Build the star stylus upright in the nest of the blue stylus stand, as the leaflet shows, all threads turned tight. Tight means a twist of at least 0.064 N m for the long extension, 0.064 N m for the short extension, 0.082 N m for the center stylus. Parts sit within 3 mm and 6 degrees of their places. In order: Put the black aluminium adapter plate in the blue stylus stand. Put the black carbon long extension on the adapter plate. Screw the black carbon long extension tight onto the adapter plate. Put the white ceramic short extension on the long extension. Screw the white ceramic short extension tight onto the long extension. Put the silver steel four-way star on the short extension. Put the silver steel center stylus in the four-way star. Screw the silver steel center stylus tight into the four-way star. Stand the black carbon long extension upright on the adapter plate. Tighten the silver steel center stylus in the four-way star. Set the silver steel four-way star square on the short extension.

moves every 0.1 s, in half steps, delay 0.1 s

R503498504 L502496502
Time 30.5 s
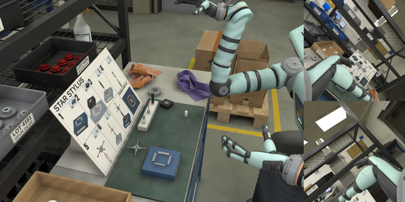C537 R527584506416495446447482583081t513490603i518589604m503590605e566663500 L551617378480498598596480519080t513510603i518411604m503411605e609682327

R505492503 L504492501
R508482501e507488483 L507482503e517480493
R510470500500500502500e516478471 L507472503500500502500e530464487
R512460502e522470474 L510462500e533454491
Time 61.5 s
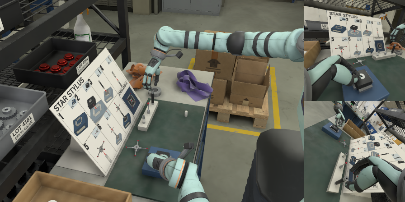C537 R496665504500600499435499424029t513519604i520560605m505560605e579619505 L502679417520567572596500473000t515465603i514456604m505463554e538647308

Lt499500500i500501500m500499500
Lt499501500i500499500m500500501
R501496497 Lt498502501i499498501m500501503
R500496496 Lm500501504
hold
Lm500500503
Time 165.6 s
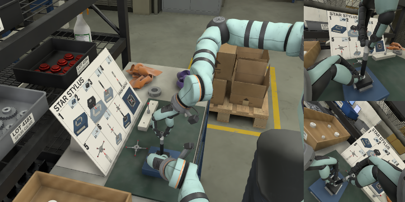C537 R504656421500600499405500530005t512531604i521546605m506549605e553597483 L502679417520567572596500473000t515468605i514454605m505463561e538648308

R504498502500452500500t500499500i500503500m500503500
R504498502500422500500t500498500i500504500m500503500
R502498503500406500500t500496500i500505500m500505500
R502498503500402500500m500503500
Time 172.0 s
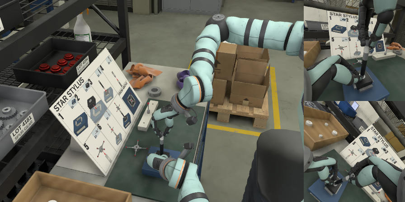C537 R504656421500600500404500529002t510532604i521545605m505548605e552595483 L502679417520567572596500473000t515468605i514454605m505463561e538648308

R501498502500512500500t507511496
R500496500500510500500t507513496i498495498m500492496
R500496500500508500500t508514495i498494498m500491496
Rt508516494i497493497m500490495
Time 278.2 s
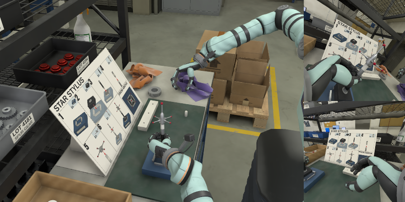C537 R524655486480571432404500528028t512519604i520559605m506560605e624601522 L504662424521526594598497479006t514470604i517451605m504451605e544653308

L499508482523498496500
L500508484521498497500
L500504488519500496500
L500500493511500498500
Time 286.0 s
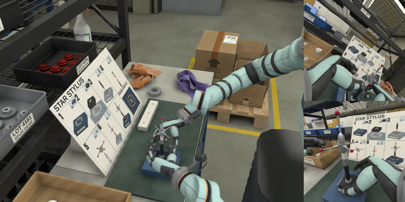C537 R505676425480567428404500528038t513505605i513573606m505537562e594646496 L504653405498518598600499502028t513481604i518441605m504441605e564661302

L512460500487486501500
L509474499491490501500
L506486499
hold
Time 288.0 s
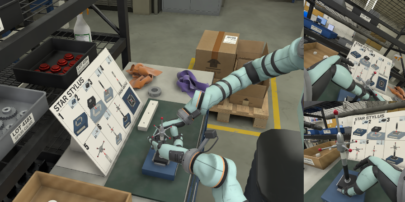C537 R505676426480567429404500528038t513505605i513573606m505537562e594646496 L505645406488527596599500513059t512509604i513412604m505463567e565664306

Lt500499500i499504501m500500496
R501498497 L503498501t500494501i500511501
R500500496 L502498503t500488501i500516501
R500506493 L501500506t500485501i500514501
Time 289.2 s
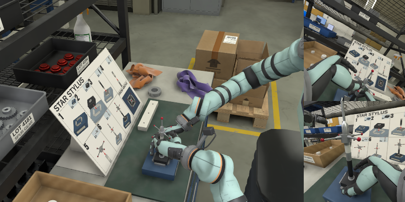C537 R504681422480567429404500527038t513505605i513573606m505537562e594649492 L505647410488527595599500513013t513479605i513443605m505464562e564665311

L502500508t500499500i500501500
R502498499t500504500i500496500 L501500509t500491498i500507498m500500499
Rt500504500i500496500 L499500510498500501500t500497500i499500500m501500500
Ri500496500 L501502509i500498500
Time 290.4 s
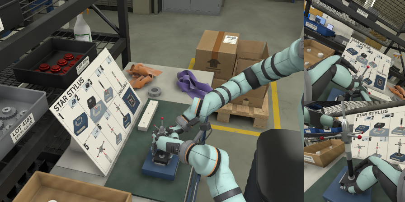C537 R503681422480567429404500528025t513513604i513564605m505537560e594649492 L504650417488528595599500513010t513477604i513444605m505464563e563666318

Rt501521496m500500497 L502502511
L501502509
Rm500500497 L501500506
L502498503
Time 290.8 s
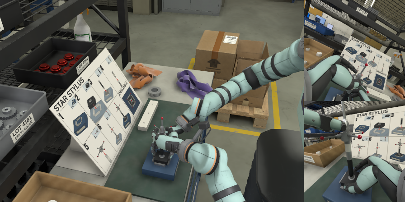C537 R504681422480567429404500528025t513513604i512564605m505537557e594649492 L504651420488528595599501513010t513477604i513444605m505464563e563666320

hold
Rm500500498
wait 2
Rm500501498 Lt500497500i500502500m500500499
Lt500499500i500499500
Lt500495500i500504500
Lt500495500
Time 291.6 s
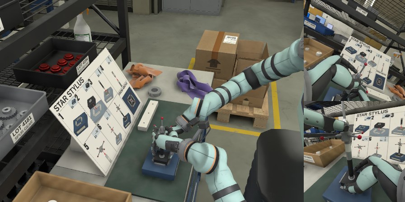C537 R504681422480567429404500528025t513513604i512564605m505538553e594649492 L504651420488528595599500513009t513475604i513445605m505464562e563666320

hold
Lt500496500i500504500m500500501
Lt500501500i500504500
Li500504500
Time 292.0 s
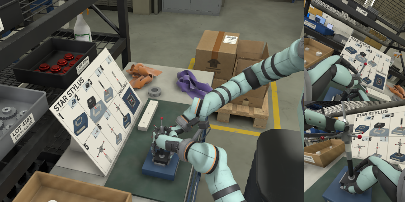C537 R504681422480567429404500528025t513513604i512564605m505538552e594649492 L504651420488528595599500513002t513472605i513449605m505464562e563666320

Lt500496499i500503499
Lt502481494i503513495m500500498
Lt504470487i505523488m500500497
Lt504467483i506528484
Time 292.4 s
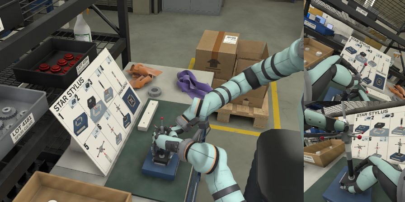C537 R504681422480567429404500528025t513513604i512564605m505538552e594649492 L504651420488528595599500513000t513470604i514451605m505464562e563666320

Lt504470483i505528483m500500497
Lt504469483i506529483m500500497
hold
Lt504470484m500500497
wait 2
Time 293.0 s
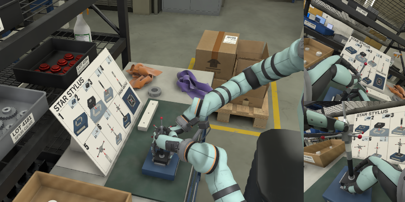C537 R504681422480567429404500528025t513513604i512564605m505538552e594649492 L504651420488528595599500513000t513469604i514451605m505463556e563666320

L500498500500506500500m500500498
L500498500500514500500
L499498498500518500500
Rt500521495 L497496499500518500500m500499498
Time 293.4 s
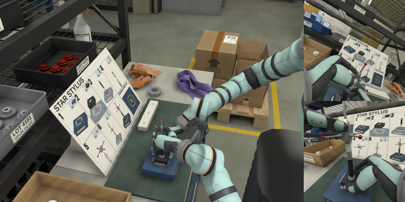C537 R504681422480567429404500528025t513513604i512564605m505538552e594649492 L504651420496528596600500504000t513469604i514451605m505463555e558664316

L497498499500518500500
L500498500500518500500
L500496500500518500500
L497496499500520500500
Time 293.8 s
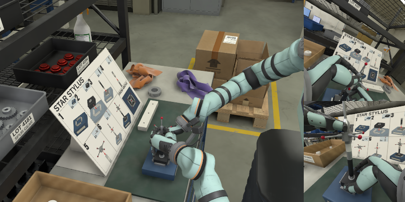C537 R504681422480567429404500528025t513514604i512564605m505538552e594649492 L503651420509528596600500491000t513469604i514452605m505462553e550657310

L500498500500520500500
L500496500500518500500
L500496500500520500500
L498496501500520500500
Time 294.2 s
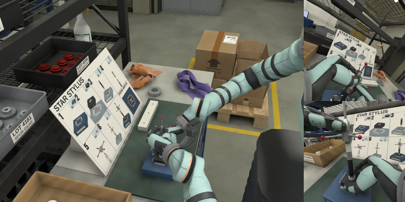C537 R504681422480567429404500528025t513513604i512564605m505538552e594649492 L503651420522527594597500477000t513469604i514452605m505462553e540648305

L497496499499512498500
Lt503472486i505525486
Rt499520496 L502498499500502500500t501486495i502512495
Lt500501500i500499500
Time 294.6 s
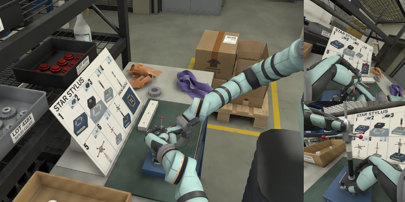C537 R504681422480567429404500528025t513513604i512564605m505538552e594649492 L503651420528527592596500471000t513469604i514452604m505462553e536644303

Lt500501500i500499500
Lt500501500i500498500
Lt500501500i500498500
Lt501503499i500496500
Lt500506499i499494500m500502503
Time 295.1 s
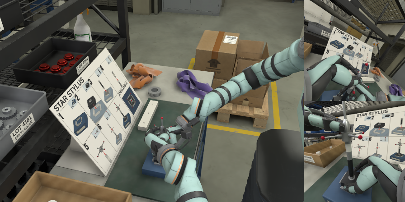C537 R504681422480567429404500528025t512513604i512564605m505538552e594649492 L503651420528527592596500471004t513473605i514449605m505462553e536643303

Lm500501506
L503496501t499503500i499498500m500500504
Li500500501m500500503
Lt500499501m500500502
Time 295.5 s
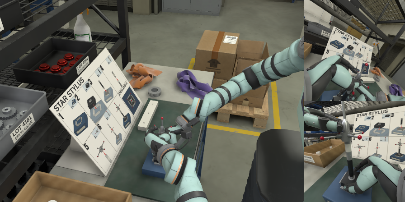C537 R504681422480567429404500528025t512513604i512564605m505538552e594649492 L503651420528527592596500471011t513478604i513444605m505464558e536644303

Lm500500502
Lt500499500m500500502
Lm500500502
hold
L504498500500496500500m500500502
L504498500500488500500
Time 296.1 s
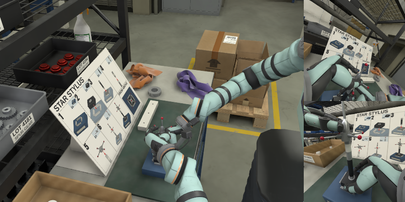C537 R504681422480567429404500528025t512513604i512564605m505538552e594649492 L503651420527527592596500472009t513476604i513445606m505464561e537645304

L507498500500478500500
L509498499500468500500
L509498499500462500500e583576549
L509496499501462502500
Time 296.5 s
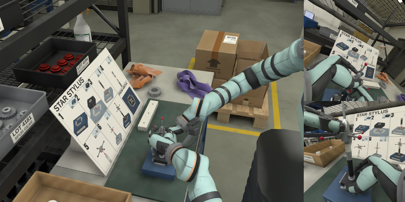C537 R504681422480567429404500528025t512513604i512564605m505538552e594649492 L504651420507527596600499493009t513477604i513445606m505464562e551659311

L507496500501466502500
L505498501500474500500
L504498500500486500500
hold
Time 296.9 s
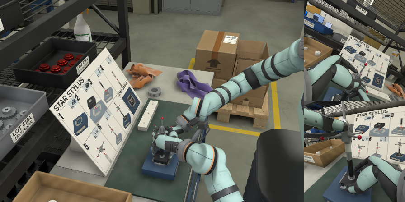C537 R504681422480567428404500528025t512513604i512564605m505538552e594649492 L504651420489527596599500512009t513477604i513445606m505464562e564667320

L502498499500498500500
hold
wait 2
Li500502500
Lt500496500i500506500
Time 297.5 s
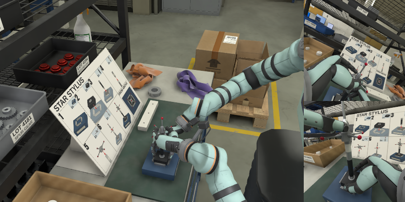C537 R504681422480567429404500528025t512513604i512564605m505538552e594649492 L504651420488527595599500513009t513477604i513445606m505464562e564667321

Li500506500
Lt500496500i501507500
Lt500496500i501507500
Lt500496500i500502499
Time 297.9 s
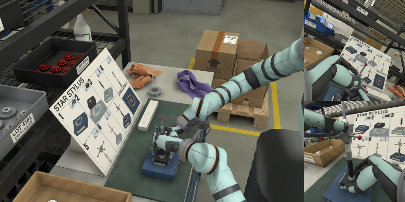C537 R504681422480567429404500528025t512513604i512564605m505538552e594649492 L504651420488527595599500513003t513473604i513451607m505464562e564667321

Lt500493498i501510496
L503496501t502481492i504522489m500500498
Lt504471485i507531482m500500497
Lt504470484i507532481
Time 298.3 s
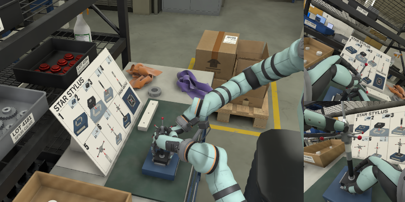C537 R504681422480567429404500528025t512513604i512564605m505538552e594649492 L504651420488528595599500513000t513471604i514453605m505464560e564667321

L502496499m500500497
Lm500500497
hold
Rt499521495i504479495 Lm500500497
hold
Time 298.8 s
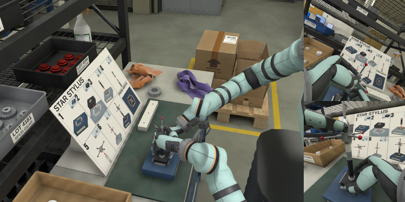C537 R504681422480567429404500528025t512513604i513564605m505538552e594649492 L504651420488527595599500513000t512470603i513453606m506464556e564667321

hold
R502498499501500502500 Lm500500498
hold
hold
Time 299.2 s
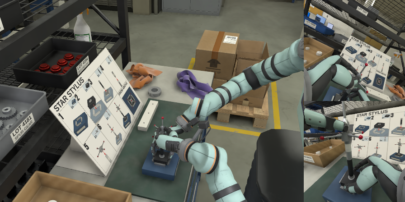C537 R504681422479567429404500528025t512513604i514564605m505538552e594649492 L504651420488527595599500513000t512470604i513453606m506464554e564667321

L499498498500508500500
L497498499500518500500t505471485m500499499
L497496499500522500500
L499496498500522500500
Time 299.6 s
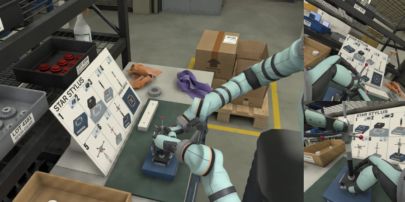C537 R504681422479567429404500528025t512513604i514564605m505538552e594649492 L504651420498528596600500502000t513471604i514454605m506463553e557663315

L499496498500520500500
L499496498500520500500
Rt500521496i501479495 L497498499500522500500
L497496499500520500500
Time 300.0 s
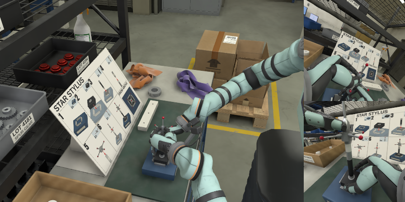C537 R504681422479567429404500528025t512513604i514564605m505538552e594649492 L503651420513528595599500487001t514472604i514454605m506463553e547656309

L499496498500512500500
hold
Lt504469483i507529482
hold
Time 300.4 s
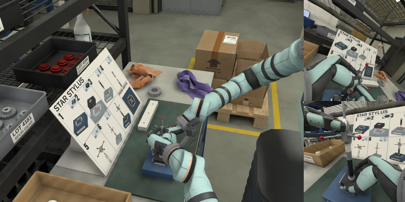C537 R504681422479567429404500528025t513513604i513564605m505538552e594650492 L503651420518528594598500482001t514472604i514455605m506463553e544653307

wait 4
L503494501
hold
hold
hold
L502496499500512500500
L502496499500522500500
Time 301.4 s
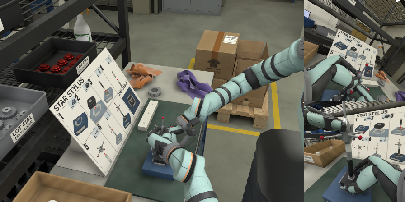C537 R504681422479567429404500528025t513513604i513564605m505538552e594650492 L503651420519528594598500481001t513472604i514455605m506463553e542650306

L499496498500524500500
L497496499500522500500
L498496497
Rt501522495 L501496497500504500500
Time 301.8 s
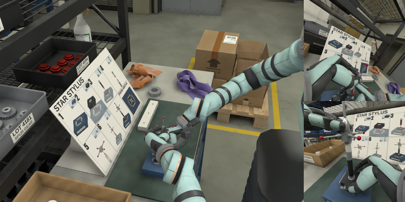C537 R503681422479567429404500528025t513513604i513564605m505538552e594650492 L503651420533528590594500466001t513472604i514455605m506463553e533639303

hold
hold
L504496502500510500500
L499496503500518500500
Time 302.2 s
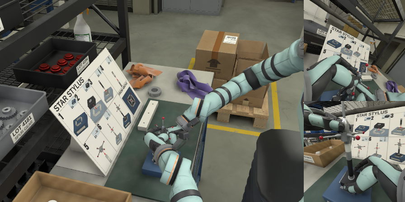C537 R504681422479567429404500528025t513513604i513564605m505538552e594650492 L503651420535527590593500464001t513472604i514455605m506463553e530636303

L498496501500520500500
L497496499500518500500
L498496501500518500500
L497496499498518501500
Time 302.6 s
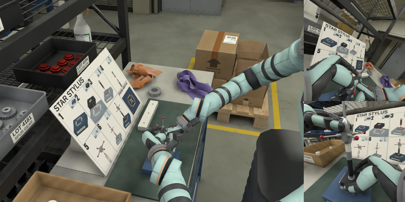C537 R503681422479567429404500528025t513513604i513564605m505538552e594650492 L503651420547527584588500452001t514472604i514455605m506463553e520620305

hold
L502496499t503476488i506525485
Lt503481492i504521488
Lt501505504i499494502m500501510
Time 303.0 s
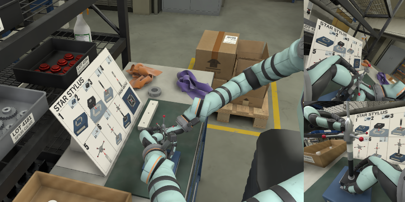C537 R504681422479567429404500528025t513513604i514564605m505538552e594649492 L502650420552528581584500446000t511464601i514459604m506463553e518613307

Lt502501503
Lt502499502i499495501
R502498499 Lt501496499i500504499
Lt502484493i503518492m500500498
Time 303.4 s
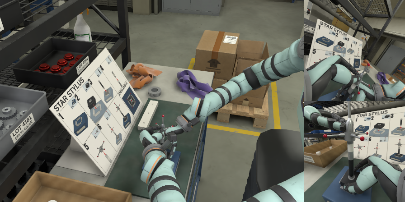C537 R504681422479567429404500528025t513513604i513564605m505538552e594649492 L502650420552528581584500446000t512466605i514454605m506464562e517613307

Lt504473485i506528484
L502496499t505471483i507530481m500500497
Lt505473484i506528482m500500497
Lt505478487i505525485
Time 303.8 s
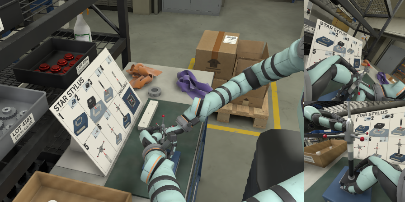C537 R504681422479567429404500528025t513513604i513564605m505538552e594649492 L502650420552528581584500446000t510462603i514458605m506464560e517613307

L503500501t506483491i504520489
Lt505498498i501504497m500500502
Lt504513502i499489500m500500504
Lt503516503i498486501
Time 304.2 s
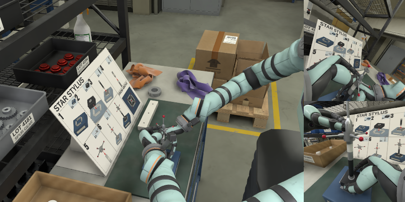C537 R504681422479567429404500528025t513513604i513564605m505538552e594649492 L502650420552528581584500446000t511464602i515456604m506464560e517613307

Lt502513502
Lt501509501
hold
Lt500501500
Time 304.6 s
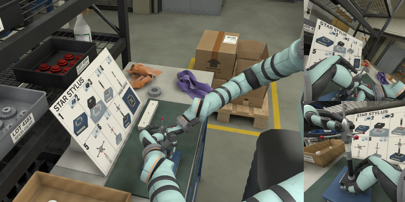C537 R504681422479567429404500528025t513513604i513564605m505538552e594649492 L502650420552528581584500446011t513478604i513445605m506464562e517613307

L505498501500496500500
L509498499500490500500
R503496501 L511498498502484499500
L509498499502478499500
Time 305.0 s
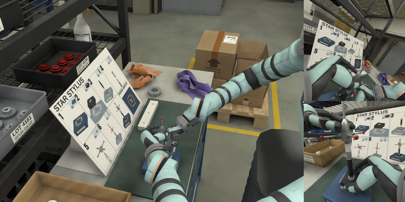C537 R504681422479567429404500528025t513513604i513564605m505538552e594649492 L503651420546528584588500452011t513478604i513444605m506464562e522623304

L509498499500472500500
L508498498501468502500
L505498497501468502500
L505498497500468500500
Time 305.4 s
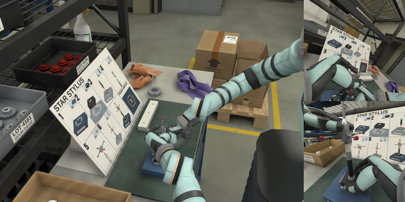C537 R504681422479567429404500528025t512513604i513564605m505538552e594649492 L504651420527528592596500472011t513478604i513444605m506464562e539648305

L506498499502466499500
L507498500503466501500
L508496502501468502500
L508496502501470502500
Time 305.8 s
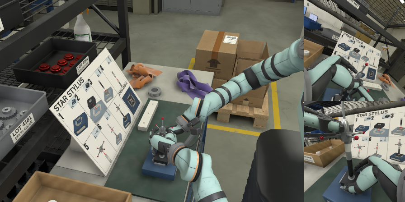C537 R504681422479567429404500528025t512513604i513564605m505538552e594649492 L504651420504528596600500496011t513478604i513444605m506464562e557663314

L506496503500474500500
Rt502521495 L506496503500478500500
L505496501501486502500
hold
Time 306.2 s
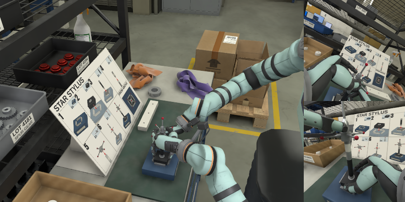C537 R504681422479567429404500528025t513513604i513564605m505538552e594649492 L504651420488528595599500512011t513478604i513444605m506464562e569669324

hold
L502496503t500499500i500501500
R502496499 L501496506
hold
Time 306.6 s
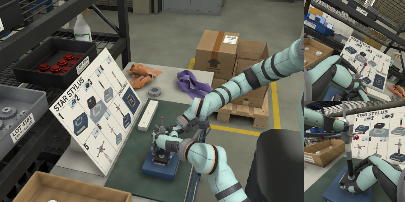C537 R504681422479567429404500528025t513513604i513564605m505538552e594649492 L504651421488528595599500512010t513477604i513445605m506464562e569669325

hold
Lt500498500i500503500
Lt500495500i500505500
Li500505500
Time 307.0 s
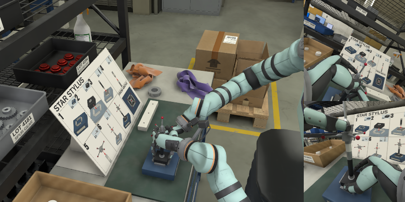C537 R504681422479567429404500528025t513513604i513564605m505538552e594649492 L504651421488528595599500512007t513475604i513447606m506464562e569669325

Lt500496500i501506500
Lt500496500i501506500
Lt500499500i500503500
Lt501488496i502512495m500500499
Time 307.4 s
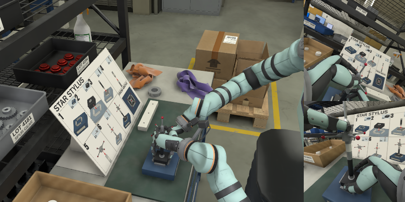C537 R504681422479567429404500528025t513513604i513564605m505538552e594649492 L504651421488528595599500512003t513473605i513451606m506464562e569669325

Lt503476489i505523487m500500497
L502498499t504468483i507530481
Li506529483m500500497
Li506529483m500500497
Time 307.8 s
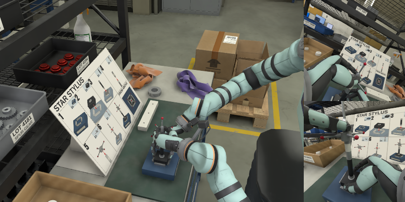C537 R504681422479567429404500528025t513513604i513564605m505538552e594649492 L504651421488528595599500512000t513470604i514453605m506463559e569669325

hold
Lt504471485i506530482m500500497
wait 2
L502496499500508500500m500500498
L499496498500516500500
